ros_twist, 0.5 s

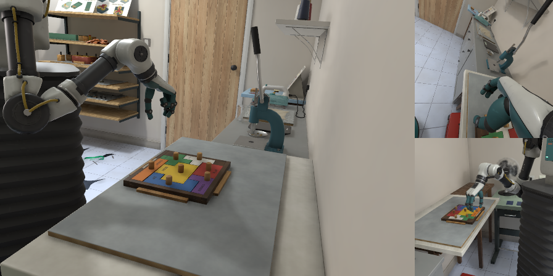R 363 -231 980, 2 5 -100, 96 26 3, 50, tips 15 15 124, 24 80 126, 6 79 125, -9 40 65, -21 39 59. Base. Camera 11 -1118 1204, 50 81 -30, 86 -50 8

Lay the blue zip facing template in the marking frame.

twist: {linear: {x: -0.001, y: -0.001, z: 0.001}, angular: {x: 0.00, y: 0.00, z: 0.00}}
gripper: {position: 0.050}
thumb: {thumb_x: 0.000, thumb_y: 0.000, thumb_z: 0.000}
index: {index_x: 0.000, index_y: 0.000, index_z: 0.000}
middle: {middle_x: 0.000, middle_y: 0.000, middle_z: 0.000}
ring: {ring_x: 0.000, ring_y: 0.000, ring_z: 0.000}
little: {little_x: 0.000, little_y: 0.000, little_z: 0.000}
cmd_vel: {linear: {x: 0.000, y: 0.000}, angular: {z: 0.000}}
